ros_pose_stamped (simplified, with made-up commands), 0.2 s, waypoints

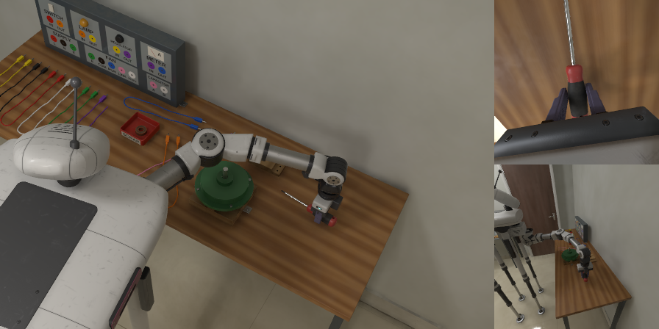R 624 -530 49, 0 0 -100, 98 -21 0, 34. Base. Camera -461 -525 1569, 61 14 -78, 32 -94 8
pose: {position: {x: 0.6245, y: -0.5302, z: 0.0494}, orientation: {x: 0.777, y: 0.630, z: 0.001, w: 0.002}}
gripper: {position: 0.0337}
base: {forward: 0.0000, left: 0.0000, turn_left: 0.000}

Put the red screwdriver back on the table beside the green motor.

pose: {position: {x: 0.6244, y: -0.5304, z: 0.0242}, orientation: {x: 0.778, y: 0.628, z: 0.002, w: 0.003}}
gripper: {position: 0.0285}
